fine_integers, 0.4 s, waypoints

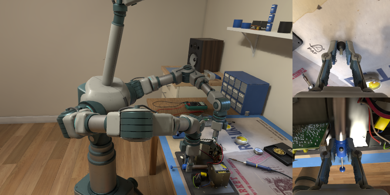R 503 16 774, 0 0 -100, 55 -83 0, 20. L 563 290 770, 0 0 -100, 0 100 0, 18. Base. Camera 666 -697 1394, -44 81 -38, 87 49 3
50336,1609,77382,30060,9024,-91,2048,56306,29018,76966,-8,-31378,31,1798,0,0,0

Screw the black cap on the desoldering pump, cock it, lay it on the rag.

50336,1609,78182,30093,9156,-138,43,56306,29018,78366,12,-31401,23,0,-1,-63,-3
